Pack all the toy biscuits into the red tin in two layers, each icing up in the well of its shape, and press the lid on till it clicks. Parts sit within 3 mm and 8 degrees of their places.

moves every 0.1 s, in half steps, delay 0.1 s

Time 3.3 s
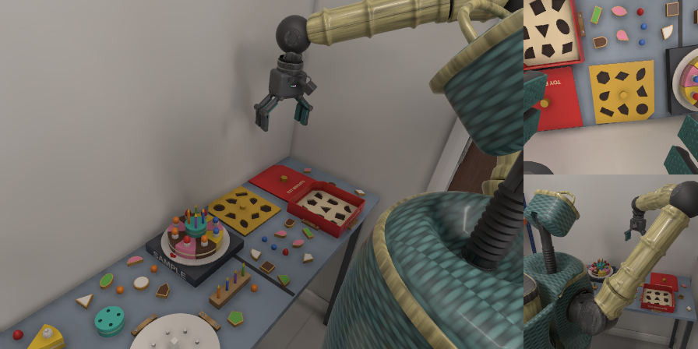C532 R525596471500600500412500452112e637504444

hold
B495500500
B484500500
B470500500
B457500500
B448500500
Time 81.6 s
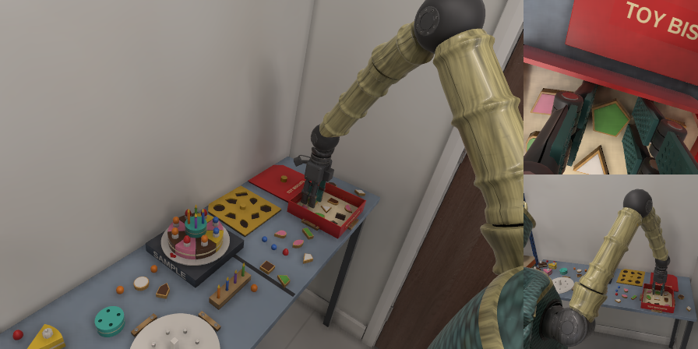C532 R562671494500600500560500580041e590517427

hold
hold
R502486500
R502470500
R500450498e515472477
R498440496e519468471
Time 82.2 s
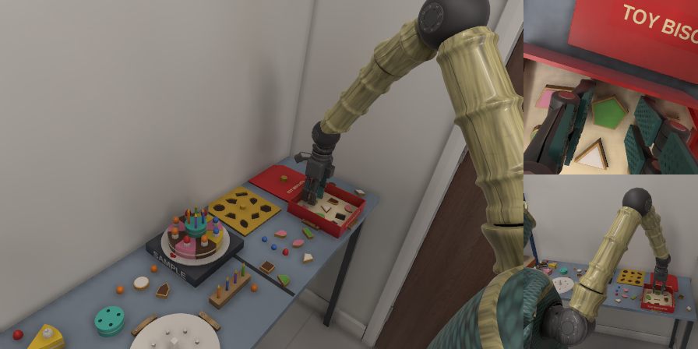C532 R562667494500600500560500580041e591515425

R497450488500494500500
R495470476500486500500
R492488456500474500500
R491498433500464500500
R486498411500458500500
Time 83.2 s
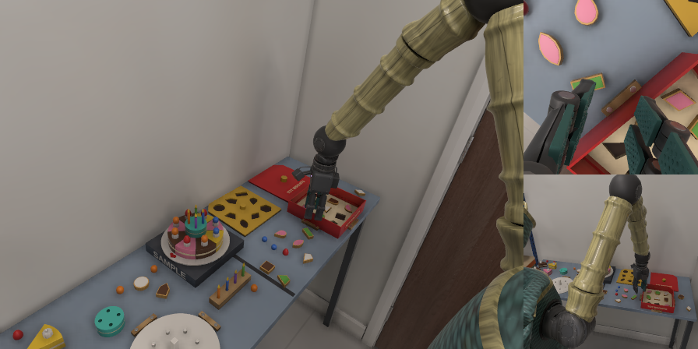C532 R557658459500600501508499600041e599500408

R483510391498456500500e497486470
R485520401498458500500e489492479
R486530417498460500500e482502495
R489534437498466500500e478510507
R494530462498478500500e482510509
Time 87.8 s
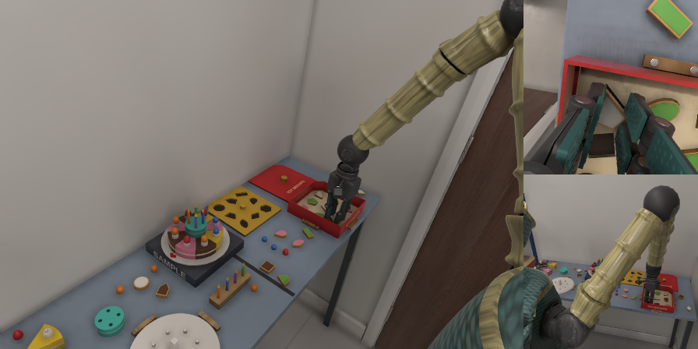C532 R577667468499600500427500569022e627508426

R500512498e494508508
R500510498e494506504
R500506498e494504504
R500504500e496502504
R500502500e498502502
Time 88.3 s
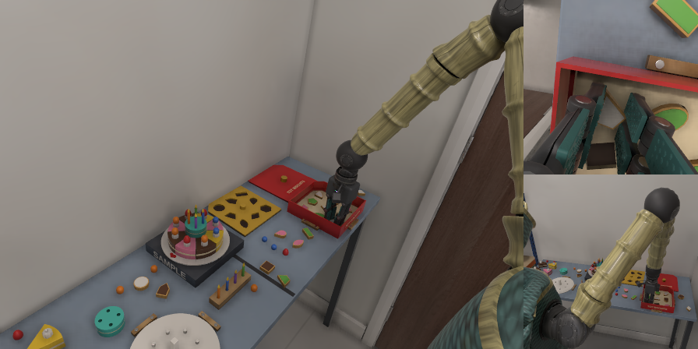C532 R577670468499600500428500569022e626510428

Re498502502
hold
hold
R500502500500500500510
hold
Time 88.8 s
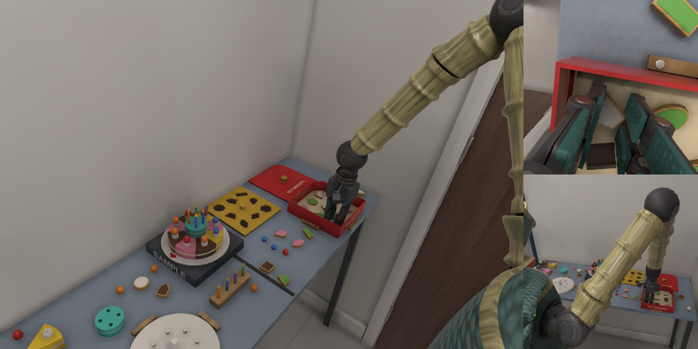C532 R577670468499600500428500569022e625510428

hold
hold
hold
hold
R500486498
R500470498
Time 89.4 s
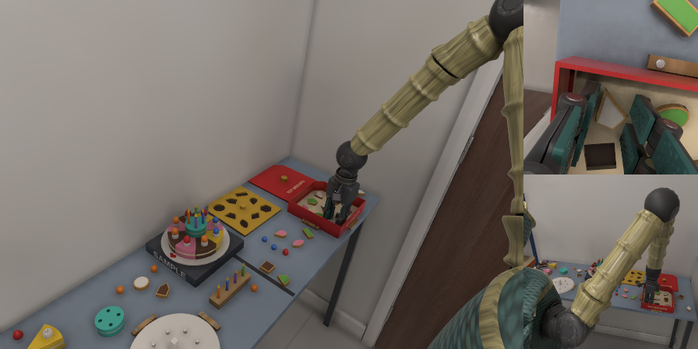C532 R577671468499600500428500569032e625510428

R500450498e529478473
R498440498500500498500e534476468
R492452494500508498500e515478471
R485474487500516500511
R471490475500530500500
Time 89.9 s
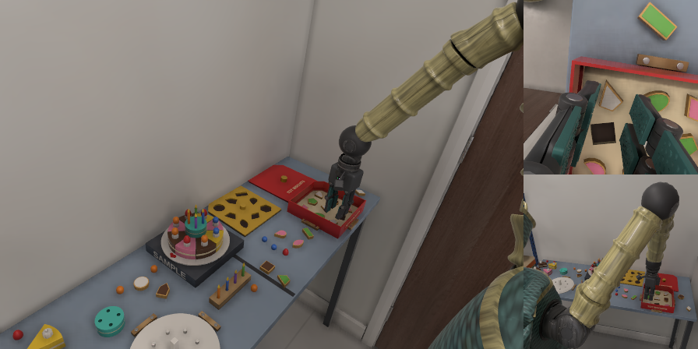C532 R576658467500600500430500572032e631504421

R458498460500544500500
R441498445500550500500
R431498435500552500500e408482451
R425500428500554500500e406484447
R418500424500554500500
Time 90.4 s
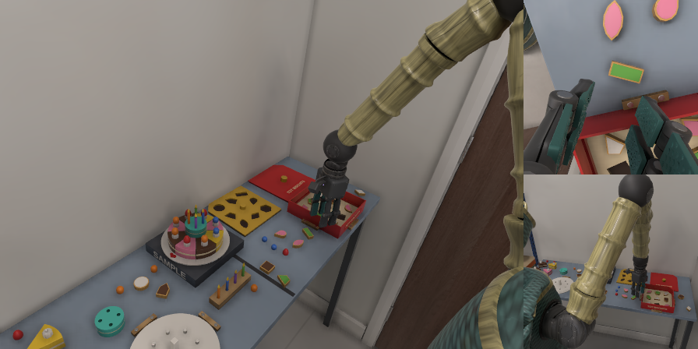C532 R561658453500600501467499594043e612499411

R416500422498552500500
R416500420498554502500
R418498424500554502500e419498430
R422500426500552502500e422502426
R425510428500552502500e408510413
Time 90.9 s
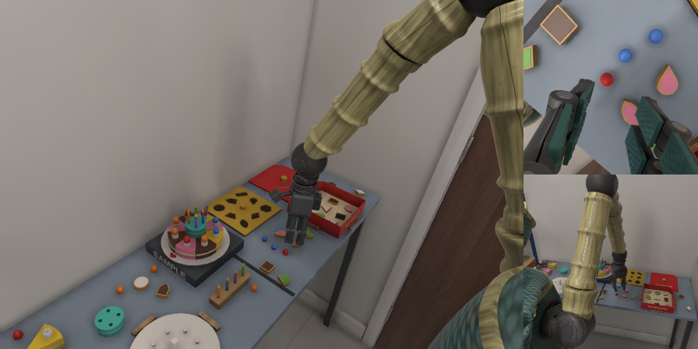C532 R539658432500600501517499598043e585496391

R431520435498552500500e398522407
R442530449498548500500e411528428
R458536464500542502500
R477530479500528502500
R489518489500514502500
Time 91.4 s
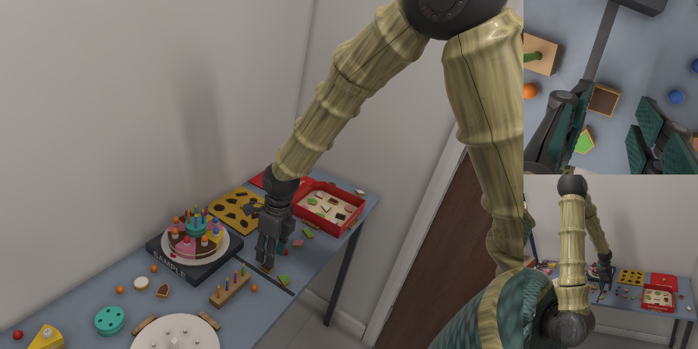C532 R524665418501600501557499582043e561502370

R494506496500506502500
hold
hold
R500508500
R502518500
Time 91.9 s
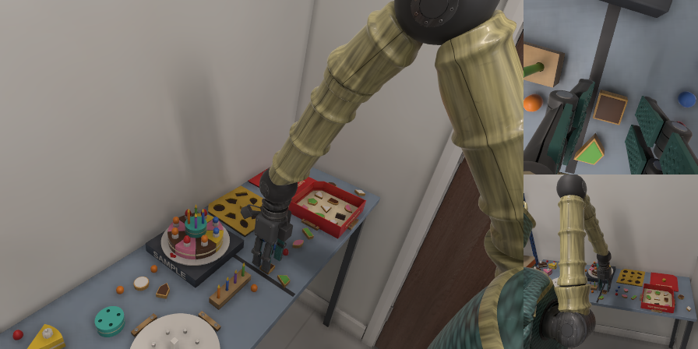C532 R523666418500600500561500579043e558504370

R500520500
R500518500
R500512498
R500508498
hold
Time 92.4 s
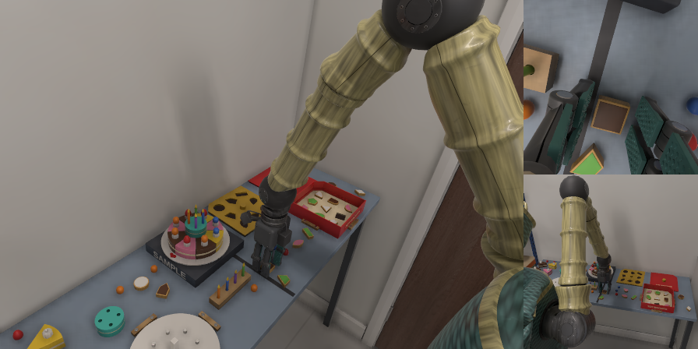C532 R523671417500600500561500579043e556506373

hold
R500500500500500500460
R500500500500500500460
R500500500500500500460
hold
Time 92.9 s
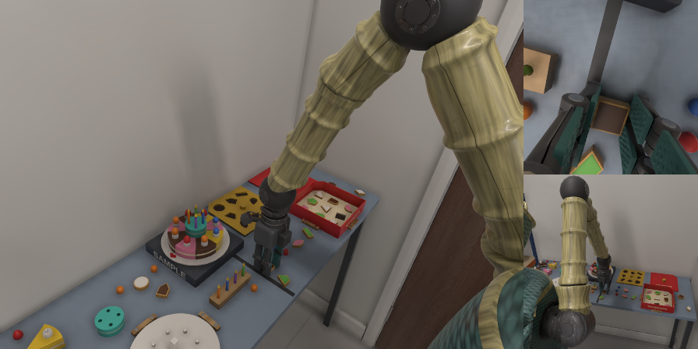C532 R523672417500600500561500579029e556507373

hold
hold
R502486502
R506468506500498500500
R519446517500496500500
R534434532500494500500e554462493
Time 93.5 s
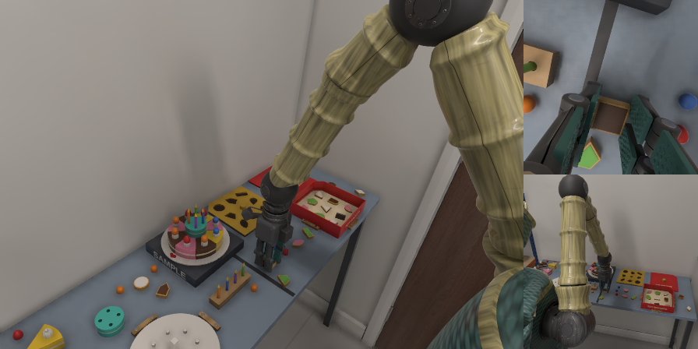C532 R524667419500600500560500580029e558505372

R552444549498494500500e561466515
R565462563498492498500e555476531
R572482574500492498500e536490534
R578494578502492498500e530496544
R578500576502492498500e537500556
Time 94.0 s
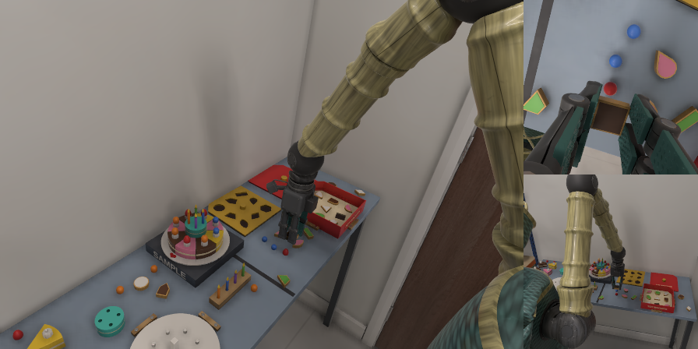C532 R540656434500600500554501584029e572497376

R580502580500490500500e543500562
R580502580500490500500e545502560
R580500580502492498500e549504558
R580500578502492498500
R580502578502490498500
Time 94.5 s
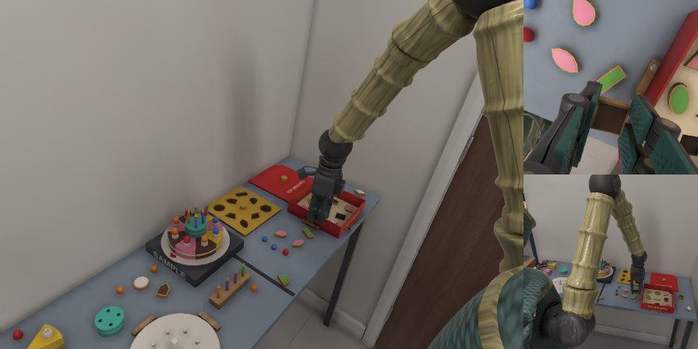C532 R562656456499600499547501588029e586497394

R578510576502490498500
R572520574502492498500
R561532561500492500500e541526564
R546536548500494500500e533526560
R529530529502496498500e516520539
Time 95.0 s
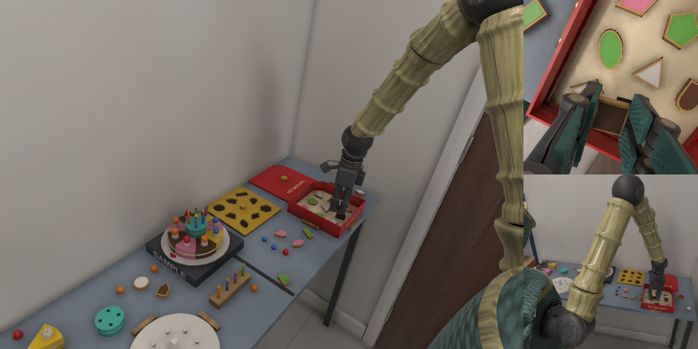C532 R581661475500600499540501592029e599502410

R511516513e505512518
R504506502e498506506
Re498500502
hold
hold
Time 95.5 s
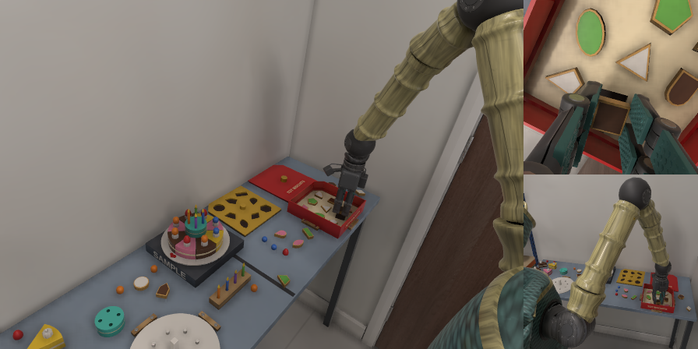C532 R584665478500600500539500592029e601505416

R498510498500498502500
R498518498
R500522500
R500518500
R500512500
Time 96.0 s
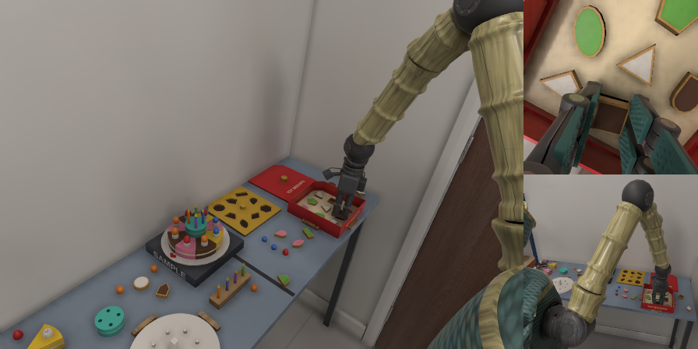C532 R584669478500600500538500593029e602506419

R500508500
R500508500
hold
R500502498
hold
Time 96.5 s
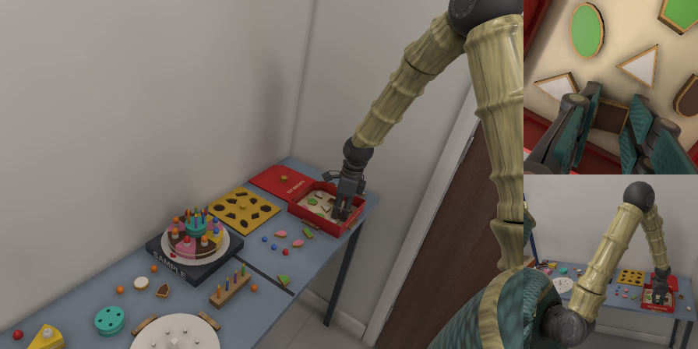C532 R584671478500600500538500593029e601508421

hold
R500500500500500500510
R500500502500500500509
hold
R500500500
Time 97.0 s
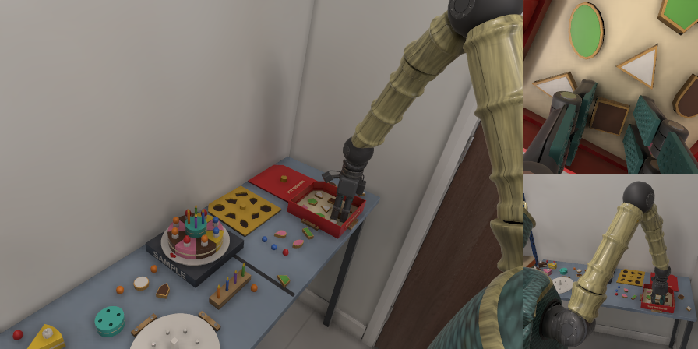C532 R584671478500600500538500593038e601508421

hold
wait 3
R500486500
R500470500
R490452500500494500500
R474444497500484500496
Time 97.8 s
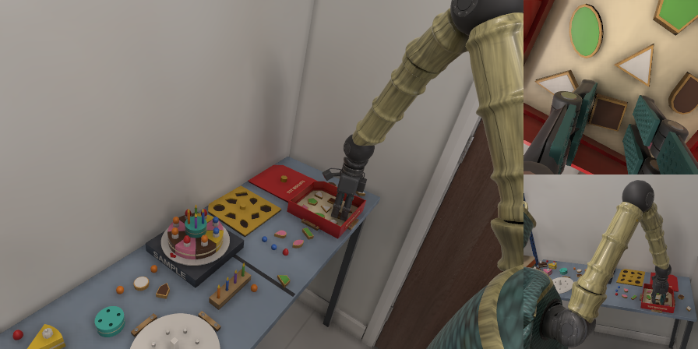C532 R584668478500600500538500593038e601506419

R452456500500470500500
R430476501500458498500
R408492502500450498500
R394500501500448500500e477518513
R392500501500450502500
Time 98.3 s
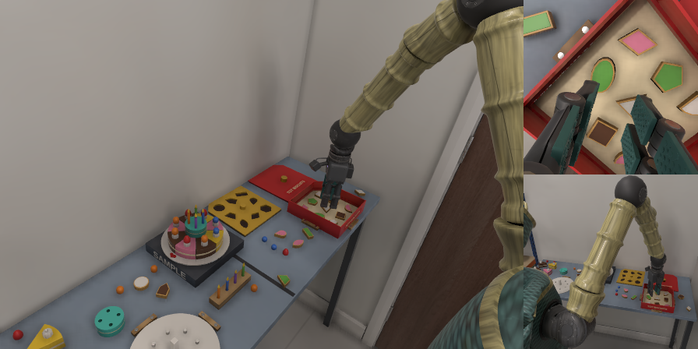C532 R569659478501600500508500600034e598504413

R390500501500450502500
R386498500500448502500
R386500498500448500500
R388500501500448502500e469532527
R388500501500448502500e472534531
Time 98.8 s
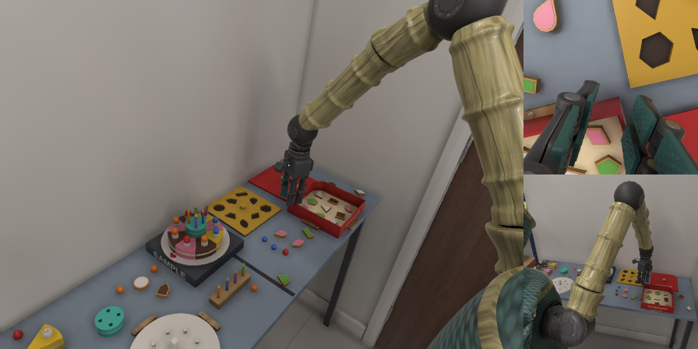C532 R538659478501600500460500592034e589510417

R392504501500450502500
R396510499500450502500
R412520500500454502500
R434526501500460502500
R462524502500472502500
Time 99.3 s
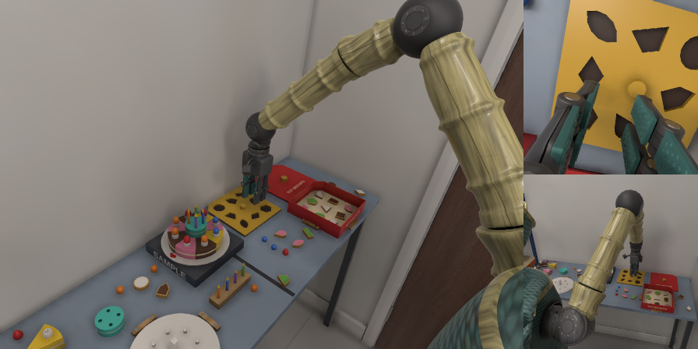C532 R510661478500600500422500563034e579521424

R480516501500486502500
R492508498
R498502498
hold
hold
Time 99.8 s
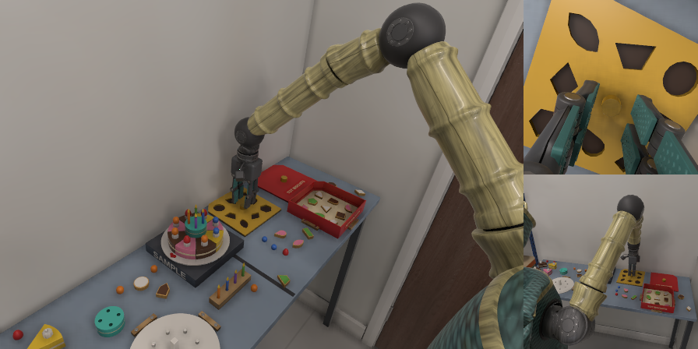C532 R504665478500600500414500552034e576525427

hold
R500508500
R498516500
R498518498
R500516498
R500512498e500508506
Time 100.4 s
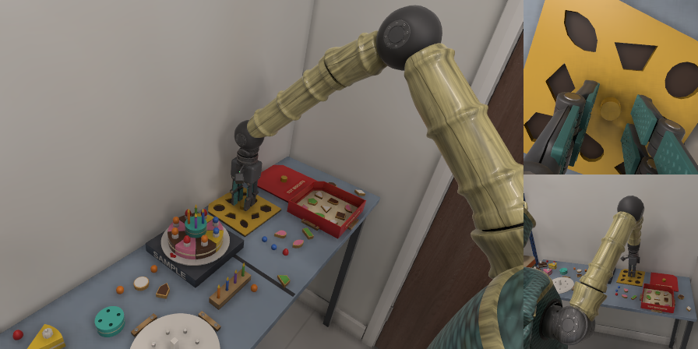C532 R504668478500600500415500552034e575527428

R500510500e502506506
Re500504502
hold
hold
R500498498502500500466
